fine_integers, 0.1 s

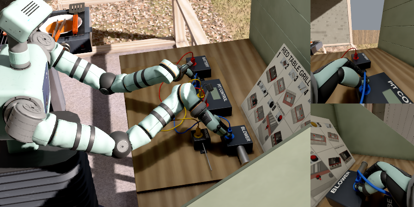R 715 -198 953, 72 0 -70, -2 -100 -1, 1, tips 15 31 104, 14 52 105, 6 37 53. L 673 126 976, 71 1 -70, 1 -100 0, 0, tips 16 -35 105, 15 -47 106, 6 -38 53. Base. Camera 392 -1287 1936, 6 80 -60, 99 -13 -8
71474,-19784,95329,-28897,315,-12195,143,1468,3067,10362,1362,5197,10526,556,3742,5275,67263,12565,97573,-28941,-197,-12111,0,1633,-3529,10466,1452,-4747,10623,559,-3809,5266,0,0,0

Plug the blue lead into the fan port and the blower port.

71856,-19662,94382,-28895,329,-12034,0,1903,6674,8095,2128,1417,8114,553,3745,5265,67638,12515,96007,-29087,-204,-11918,12,1709,-6200,9072,1906,-1790,8994,560,-3810,5254,-3,-19,-2
